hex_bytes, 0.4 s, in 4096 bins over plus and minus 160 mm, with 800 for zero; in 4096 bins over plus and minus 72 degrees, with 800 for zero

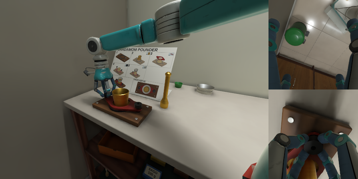R -134 210 444, 8 100 -5, 86 -4 51, 25, tips 0 -19 122, 19 0 122, 0 19 122, -19 0 122. L -422 -55 -86, 0 100 0, 77 0 64, 126, tips 0 73 123, 73 0 123, 0 -73 123, -73 0 123. Base. Head -40 23. Camera 264, 0 39 92, 100 0 0

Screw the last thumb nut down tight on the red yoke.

8027F88018007FC897ECF8008557A17A580077C8007A6773860800776800800800800800800000800800800800800800800800800800800800800800800800800
